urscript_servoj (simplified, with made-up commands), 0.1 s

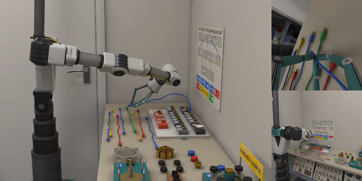R joints 85 -11 -128 19 -28 105 -139, 506 140 45, -69 18 -70, 68 -17 -72, 5, tips 0 -14 199, 6 1 201, -6 1 201. Torso joints 310. Base. Camera 351 -1933 583, 8 97 -21, 100 -8 0
servoj([1.4863, -0.1942, -2.2315, 0.3380, -0.4890, 1.8374, -2.4288])
rq_move(248)
set_thumb([0.000, -0.014, 0.199])
set_index([0.006, 0.001, 0.201])
set_middle([-0.006, 0.001, 0.201])
set_torso([0.310])
set_base([0.000, 0.000, 0.0000])

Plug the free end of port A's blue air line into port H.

servoj([1.6527, -0.1100, -2.1286, 0.5744, -0.6609, 1.6826, -2.3250])
rq_move(249)
set_thumb([0.000, -0.008, 0.197])
set_index([-0.008, -0.005, 0.195])
set_middle([0.007, -0.004, 0.195])
set_base([0.000, 0.000, 0.0001])
